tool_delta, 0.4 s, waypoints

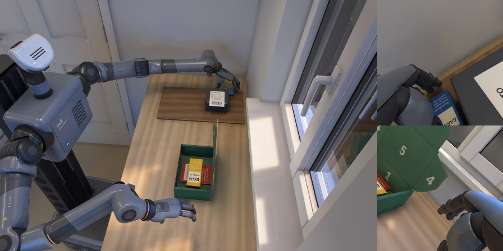R -42 938 430, 24 97 5, 94 -25 23, 94, tips 17 -8 123, 29 101 125, 6 102 124, -18 102 121. L 214 1036 1211, 4 100 -7, -100 4 2, 96, tips 17 12 122, 29 -105 124, 6 -106 124, -18 -106 121. Base. Camera 1896, 0 74 67, 100 0 0

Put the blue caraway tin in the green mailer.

R500500500500500500499t500500501i500500500m500500500r500500500 L500499505500500500499t500500500i500499500m500500500r500500500 B500500500
